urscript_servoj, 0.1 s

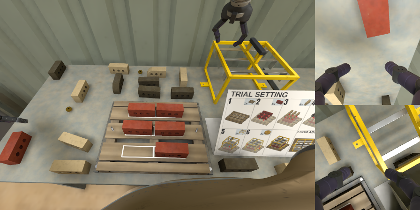R joints 125 23 -146 53 -76 34 -110, 515 -463 327, 13 -24 -96, -77 -64 6, 53, tips 0 -35 146, 0 35 147. L joints 94 46 -122 57 -43 19 0, 549 461 112, 35 -13 -93, 36 93 0, 53, tips 0 35 146, 0 -34 147. Torso joints 601. Base. Camera 88 -23 612, 57 -19 -80, -31 -95 0
servoj([2.1894, 0.3939, -2.5416, 0.9209, -1.3322, 0.5877, -1.9138]) # right
rq_move(149) # right
set_thumb([0.000, -0.035, 0.146]) # right
set_index([0.000, 0.035, 0.147]) # right
servoj([1.6341, 0.7999, -2.1256, 0.9873, -0.7450, 0.3269, 0.0070]) # left
rq_move(148) # left
set_thumb([0.000, 0.035, 0.146]) # left
set_index([0.000, -0.034, 0.147]) # left
set_torso([0.601])
set_base([0.000, 0.000, 0.0000])

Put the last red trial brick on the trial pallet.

servoj([2.1906, 0.3956, -2.5400, 0.9234, -1.3316, 0.5853, -1.9123]) # right
set_index([0.000, 0.034, 0.147]) # right
servoj([1.6341, 0.7983, -2.1261, 0.9853, -0.7454, 0.3282, 0.0067]) # left
set_base([0.003, -0.020, 0.0812])
